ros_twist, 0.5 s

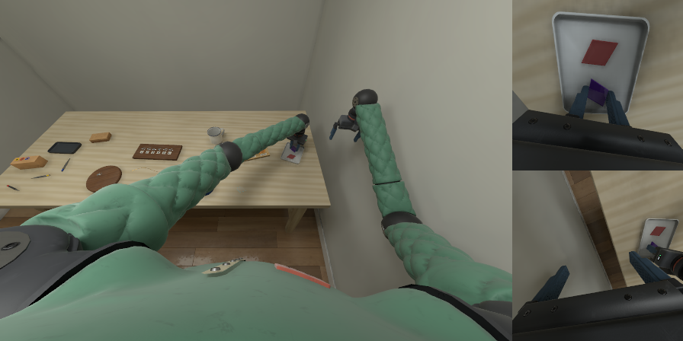R 825 -345 218, 0 0 -100, 0 100 0, 110. L 913 -132 17, 0 0 -100, 42 91 0, 32. Camera 139 6 835, 57 8 -82, 14 -99 0

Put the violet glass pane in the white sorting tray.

right_twist: {linear: {x: 0.000, y: 0.000, z: 0.000}, angular: {x: 0.00, y: 0.00, z: 0.00}}
right_gripper: {position: 0.110}
left_twist: {linear: {x: -0.001, y: 0.000, z: 0.000}, angular: {x: 0.00, y: 0.00, z: 0.00}}
left_gripper: {position: 0.047}
